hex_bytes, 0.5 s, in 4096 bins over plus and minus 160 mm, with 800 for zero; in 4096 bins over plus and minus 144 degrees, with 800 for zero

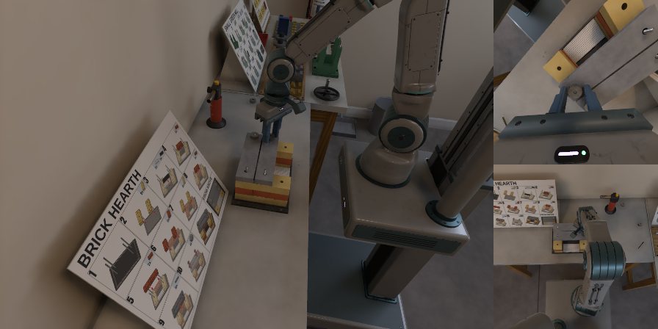R 106 563 740, 0 100 0, -72 0 -69, 33. Base. Camera 683, 4 68 73, 100 -6 0

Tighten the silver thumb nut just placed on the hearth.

7FF7F98048008007E8DA8800800800
